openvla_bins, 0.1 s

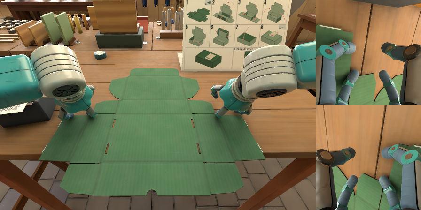R 207 -7 464, 11 22 97, -63 77 -10, 56, tips 0 -35 123, 35 0 123, 0 35 123, -34 0 123. L -232 2 458, -31 27 91, -78 -62 -8, 53, tips 0 35 123, 34 0 123, 0 -31 122, -34 0 123. Base. Head 0 42. Camera 334, 0 -74 -67

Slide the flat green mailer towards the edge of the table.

128 124 124 128 128 128 164 128 127 128 130 128 128 128 131 128 126 128 128 128 124 123 128 128 128 147 128 128 128 128 128 128 128 128 128 128 128 128 128 128 128 128 128
